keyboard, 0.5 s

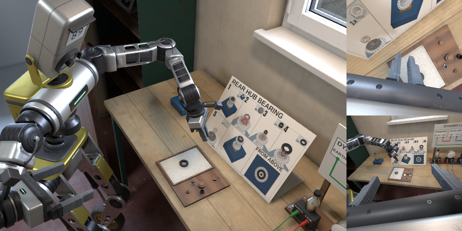R -222 578 452, 70 26 67, 71 -10 -70, 110. L 125 902 924, 32 95 -7, -28 2 -96, 15. Base. Camera 1019, 0 65 76, 100 0 0

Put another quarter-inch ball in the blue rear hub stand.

L> d35 f47 s95 k2 l2
